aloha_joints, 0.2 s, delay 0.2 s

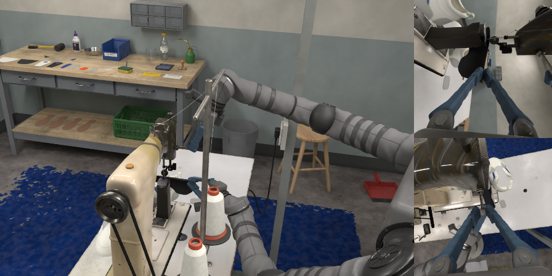R joints 88 21 -68 58 -140 102 -20, 760 -144 1077, 36 16 -92, 39 -92 0, 15. L joints 41 -10 -50 58 -39 -36 -19, 766 -151 923, 95 -30 -11, 4 -23 97, 1. Camera 51 833 1713, 50 -74 -45, -82 -57 4
[0.720, -0.169, -0.866, 1.013, -0.674, -0.621, -0.338, 0.01, 1.534, 0.359, -1.179, 1.020, -2.443, 1.786, -0.350, 0.12]

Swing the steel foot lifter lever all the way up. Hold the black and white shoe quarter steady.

[0.754, -0.150, -0.881, 1.043, -0.469, -0.690, -0.508, 0.00, 1.562, 0.391, -1.175, 1.081, -2.442, 1.811, -0.334, 0.36]
